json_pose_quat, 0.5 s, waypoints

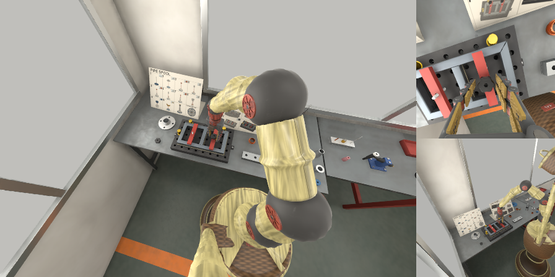R 504 190 110, 0 0 -100, -43 -90 1, 52. Base. Camera 43 199 891, 49 3 -87, 7 -100 0
{"arm": {"position": [0.504, 0.190, 0.110], "rotation": [0.003, 0.975, -0.220, -0.001], "gripper": 0.052}, "base": [0.000, 0.000, 0.000]}

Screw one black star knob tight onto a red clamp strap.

{"arm": {"rotation": [0.004, 0.998, 0.063, -0.001], "gripper": 0.013}}
